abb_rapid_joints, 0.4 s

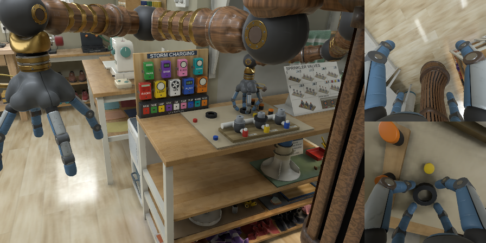R joints 68 71 -100 81 73 -78 -30, 676 -538 36, -1 0 -100, 69 72 0, 76, tips 0 -48 179, 48 0 178, 0 48 178, -47 0 178. L joints -5 88 84 123 -92 -96 61, 376 624 327, -1 0 -100, 100 -1 -1, 195, tips 0 110 179, 110 0 179, 0 -110 179, -110 0 179. Torso joints 376. Camera -231 768 639, 68 -60 -41, -66 -75 0
T_ROB_R: MoveAbsJ [67.6,71.1,-100.0,80.7,72.6,-77.7,-29.7], vmax, fine, tool0;
T_ROB_R: g_MoveTo 75.6;
T_ROB_R: Set_thumb [0.0,-47.5,178.7];
T_ROB_R: Set_index [47.8,-0.3,178.3];
T_ROB_R: Set_middle [-0.3,47.7,178.3];
T_ROB_R: Set_ring [-47.4,-0.1,178.5];
T_ROB_L: MoveAbsJ [-4.9,88.3,83.8,123.1,-92.0,-96.2,61.0], vmax, fine, tool0;
T_ROB_L: g_MoveTo 195.4;
T_ROB_L: Set_thumb [0.0,109.7,178.9];
T_ROB_L: Set_index [109.8,0.0,178.8];
T_ROB_L: Set_middle [0.0,-109.8,178.8];
T_ROB_L: Set_ring [-109.8,0.0,178.8];
Set_torso [376.4];

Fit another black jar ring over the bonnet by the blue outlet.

T_ROB_R: MoveAbsJ [67.5,70.5,-100.2,80.2,72.0,-77.2,-29.8], vmax, fine, tool0;
T_ROB_R: g_MoveTo 62.1;
T_ROB_R: Set_thumb [0.0,-38.8,178.7];
T_ROB_R: Set_index [41.1,-0.3,178.3];
T_ROB_R: Set_middle [-0.3,41.1,178.3];
T_ROB_R: Set_ring [-40.8,-0.1,178.5];
